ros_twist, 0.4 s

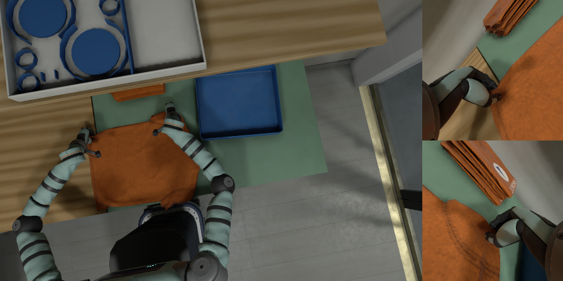R 669 -176 11, 0 0 -100, 100 -1 0, 1, tips 14 35 102, 18 48 104, 4 50 103. L 624 183 12, 0 0 -100, -100 0 0, 7, tips 13 -32 103, 18 -52 105, 4 -52 105. Base. Camera 382 -298 1244, 11 -2 -99, -18 -98 0

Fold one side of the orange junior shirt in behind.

right_twist: {linear: {x: -0.001, y: 0.001, z: -0.004}, angular: {x: 0.00, y: 0.00, z: 0.00}}
right_gripper: {position: 0.000}
right_thumb: {thumb_x: -0.002, thumb_y: -0.002, thumb_z: 0.005}
right_index: {index_x: -0.001, index_y: -0.001, index_z: 0.004}
right_middle: {middle_x: 0.000, middle_y: -0.005, middle_z: -0.002}
left_twist: {linear: {x: 0.000, y: -0.001, z: 0.003}, angular: {x: 0.00, y: 0.00, z: 0.00}}
left_gripper: {position: 0.000}
left_thumb: {thumb_x: 0.004, thumb_y: -0.044, thumb_z: -0.013}
left_index: {index_x: 0.000, index_y: 0.023, index_z: -0.006}
left_middle: {middle_x: 0.000, middle_y: 0.016, middle_z: -0.006}
cmd_vel: {linear: {x: 0.000, y: 0.000}, angular: {z: 0.000}}
